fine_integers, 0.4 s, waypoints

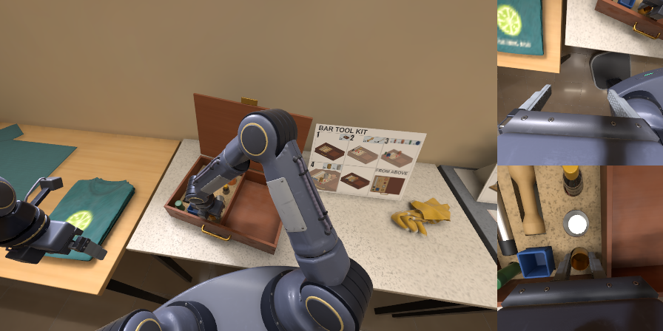R 419 36 45, 10 -7 -99, -56 -83 0, 32. L 272 331 301, 0 0 -100, -34 -94 0, 110. Base. Head -14 50. Camera 47 -17 765, 62 -16 -77, -24 -97 0
41900,3606,4455,29618,-9003,1812,3242,27159,33080,30107,-30924,5466,4,11000,0,0,0,-2427,8730

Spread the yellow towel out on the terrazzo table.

41964,3674,4356,29635,-9001,1825,4742,27185,33100,30094,-30917,5466,14,11000,27,15,4,-2417,8730
